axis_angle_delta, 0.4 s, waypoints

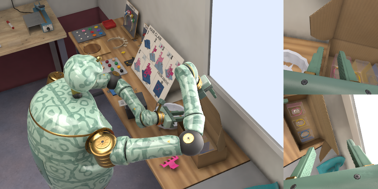R 569 -210 347, 48 -4 -88, 85 -23 47, 66. L 567 -39 129, 94 -15 -29, -16 -99 -2, 30. Base. Camera -261 -1221 1479, 35 68 -64, 85 -51 -8

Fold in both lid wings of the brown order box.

right position: -5.8 -5.8 -3.0; rotation: 0.71 0.06 -0.70 20.5; gripper: 5.8
left position: -0.7 2.7 4.0; rotation: 0.30 0.54 -0.78 19.8; gripper: 4.0
base: 0.0 0.1 0.0
